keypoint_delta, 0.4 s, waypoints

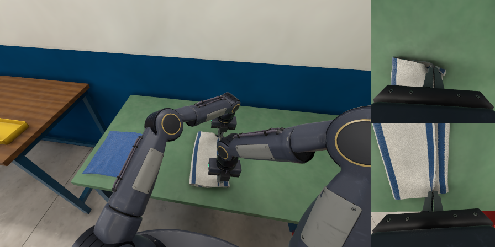R 139 631 303, 0 100 0, 100 0 -9, 2. L 178 632 551, 1 99 13, 99 0 -11, 2. Base. Camera 1501, 0 71 70, 100 0 0

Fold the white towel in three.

R515521500466499502533499496 L514520498535500497467499505 B500500500
